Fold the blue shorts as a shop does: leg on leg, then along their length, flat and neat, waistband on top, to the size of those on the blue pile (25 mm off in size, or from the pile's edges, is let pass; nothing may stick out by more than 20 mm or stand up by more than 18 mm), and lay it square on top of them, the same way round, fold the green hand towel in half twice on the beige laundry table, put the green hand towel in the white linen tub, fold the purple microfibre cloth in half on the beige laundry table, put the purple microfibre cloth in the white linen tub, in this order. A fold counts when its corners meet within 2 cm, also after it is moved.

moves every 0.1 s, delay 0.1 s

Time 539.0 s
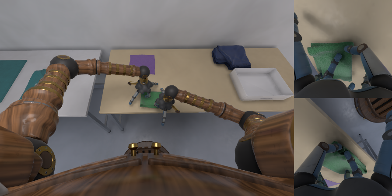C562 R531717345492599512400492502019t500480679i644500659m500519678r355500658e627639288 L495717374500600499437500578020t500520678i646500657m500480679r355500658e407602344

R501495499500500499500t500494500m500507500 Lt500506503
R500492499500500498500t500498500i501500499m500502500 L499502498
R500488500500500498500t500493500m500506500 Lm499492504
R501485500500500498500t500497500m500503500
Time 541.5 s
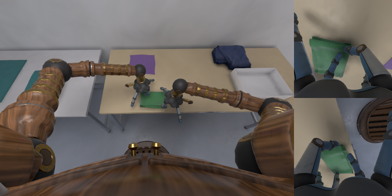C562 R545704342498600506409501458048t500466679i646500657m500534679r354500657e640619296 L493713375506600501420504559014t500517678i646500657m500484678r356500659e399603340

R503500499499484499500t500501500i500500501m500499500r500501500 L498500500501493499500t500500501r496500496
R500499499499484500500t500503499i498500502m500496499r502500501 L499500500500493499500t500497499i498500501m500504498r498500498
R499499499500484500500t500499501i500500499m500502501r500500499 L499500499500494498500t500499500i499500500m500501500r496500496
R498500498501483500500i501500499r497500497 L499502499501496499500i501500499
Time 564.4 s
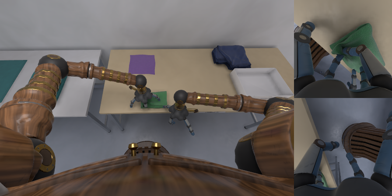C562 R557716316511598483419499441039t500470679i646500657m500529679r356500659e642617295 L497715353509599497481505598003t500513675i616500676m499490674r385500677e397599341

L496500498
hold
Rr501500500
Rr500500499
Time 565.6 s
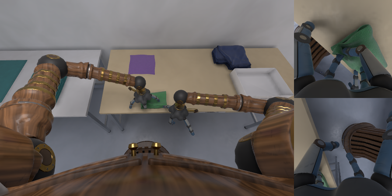C562 R557716316512598483419499441039t500470679i646500657m500529679r356500659e642617295 L496716351510599497481505598001t500512675i618500676m500491673r382500676e397598341

L500497492t500510504i518500488m501487506
L500496493t500515503i513500490m501482505r488500491
R499498499 L500494493t500511501i508500494m500487502r492500494
R500492499 L500491496t500507500m500492500r494500495
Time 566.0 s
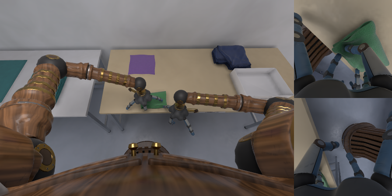C562 R557716316512598483419499441039t500470679i646500657m500529679r356500659e642617295 L496715348509599497481505598027t500524679i641500661m500477679r360500662e397598341

R501485498r501500501 L499489499
R502483499500498500500r499500499 L498488500
R502485502501495500500t500501500r498500498 L497487500t500499500
R502487506502492501500r498500498 L496489500501502500500
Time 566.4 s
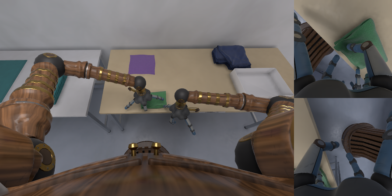C562 R557711316512598483420499440039t500470679i646500657m500529679r357500660e644614295 L496710348509599497481505598042t500531679i646500658m500469679r354500657e395596341

R504488511503491502500m500499500 L495491501501504501500
R505489517504490502500t500501500r499500499 L494492502501506501500t500499500m500501500
R504490521504489502500 L493492503502506501500t500499500m500502500
R504492525504488502500 L492492504502506501500t500496498m500505498r501500501
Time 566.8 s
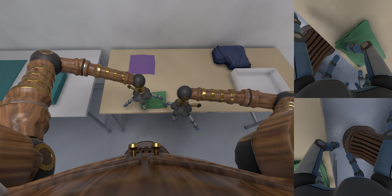C562 R559705322511599489429500430038t500471679i646500657m500529679r355500658e646608298 L494706349508600498486503599041t500530679i646500658m500469679r354500657e394592342

R503493527504488502500t500501500e502487507 L491492504502507501500t500498500m500502500r500500501
R501494526503488503500m500499500 L490493505502507501500t500497499m500504499r501500501
R500495525503488503500t500502500m500498500 L490494506502507501500t500494497i496500503m500509496r506500505
R499495524503488503500t500504498i499500501m500495498r501500501 L489495507502507501500t500499500i500500499m500501500r499500500
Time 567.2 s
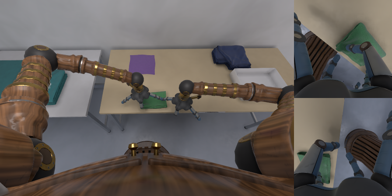C562 R561703334509600496443502418036t500472679i646500657m500528679r354500658e647602301 L490703351507600500496500600034t500527678i646500658m500473678r354500658e392588343

R497495524503488503500t500501500i500499500m500498500r499500500 L488496507502506501500t500497499i499500501m500505498r502500502
R497496523503489502500t500503499i499500501m500496499r501500501 L488497507501506501500t500503502i503500498m500496503r497500497
R496497522502490502500t500500501i501500500m500500501r499500500 L488497507501506501500t500499500i499500501m500502500r500500501
R495498520502491502500t500503499i499500501m500496499r501500501 L489498507502505501500t500502502i500500499m500497502r498500498
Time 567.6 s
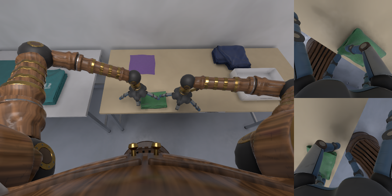C562 R560701345506600501459503409030t500475678i645500658m500525678r354500658e646596305 L486702355505600502507498600026t500524677i646500658m500478677r356500659e390583343

R495498519502492502500t500499501i500500499m500501501r500500499 L490498507502504501500t500497499i500500499m500505498r500500501
R496499516502493502500 L491499506501503500500t500501501m500498501r498500499
R496499512501494502500i504500496r497500497 L492499504501503500500i503500497
R498499506i505500496 L495499502i506500495
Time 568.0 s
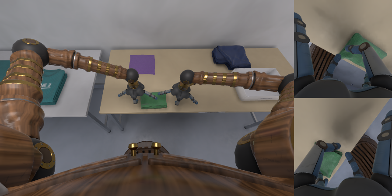C562 R559701354502600503471504404029t500475679i642500661m500524679r358500661e645594309 L482701358505600504513496599026t500523678i640500663m500478677r354500658e388581342

hold
Li505500496
Ri501500499r495500496 Li503500497r498500498
hold
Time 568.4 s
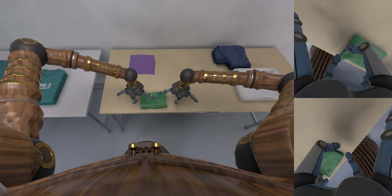C562 R558701356501600504474504404030t500475679i646500657m500525679r357500660e645593310 L481701359505600504515495599030t500525679i645500659m500475678r356500659e387580342

R498499500r498500498 L499500500i501500499 B499500500
R498499502 L498500501 B498499500
R497499503 L497499502 B496498500
R497499504 L497499504 B494498500
